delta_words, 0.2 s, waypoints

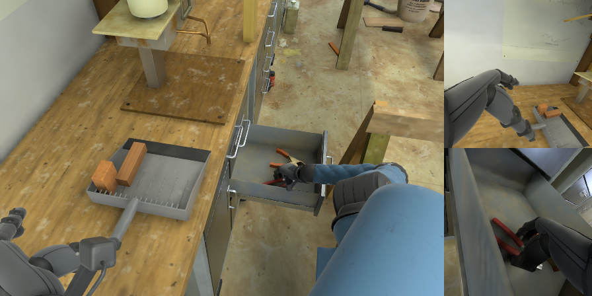R 220 1148 778, -4 100 1, -44 -2 90, 42, tips 16 29 123, 27 90 125, 6 84 124, -16 81 121. L -204 357 174, 3 68 73, 97 15 -17, 96, tips 17 13 122, 29 -106 124, 6 -107 125, -18 -107 121. Camera 1616, -3 76 65, 100 4 0

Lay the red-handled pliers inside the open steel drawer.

R up 2 near 2 tipaway 0 open 2t500498500i500500500m500501500r500501500 L right 1 up 1 tipaway 0
